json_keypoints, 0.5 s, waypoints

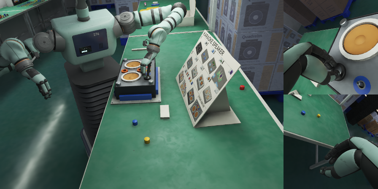R 465 -295 183, 0 0 -100, 91 42 0, 17, tips 13 24 105, 18 54 106, 3 54 106. L 432 173 104, 1 -2 -100, -49 87 -2, 10, tips 13 -30 103, 18 -51 104, 4 -54 104. Base. Camera 1296 -245 612, -77 34 -54, 45 89 -9
{"right": {"points": [465.1, -295.0, 302.6, 448.5, -303.2, 182.5, 482.5, -287.3, 182.6], "thumb": [12.7, 23.9, 105.2], "index": [18.2, 54.2, 105.7], "middle": [3.5, 53.8, 105.5]}, "left": {"points": [431.5, 174.9, 224.0, 425.0, 185.9, 103.7, 439.8, 159.6, 104.3], "thumb": [13.0, -29.6, 102.7], "index": [17.7, -51.2, 104.1], "middle": [3.6, -53.6, 104.4]}, "base": [0.0, 0.0, 0.000]}

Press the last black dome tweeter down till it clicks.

{"right": {"points": [464.6, -295.3, 302.7, 448.0, -303.5, 182.7, 482.1, -287.5, 182.8], "thumb": [12.9, 24.1, 105.2], "middle": [3.4, 53.8, 105.6]}, "left": {"points": [430.5, 175.4, 207.2, 420.9, 191.7, 86.9, 441.8, 154.9, 87.7], "thumb": [12.7, -20.7, 105.0], "index": [17.6, -55.8, 105.4], "middle": [3.6, -55.8, 105.4]}, "base": [0.1, 0.1, -0.001]}
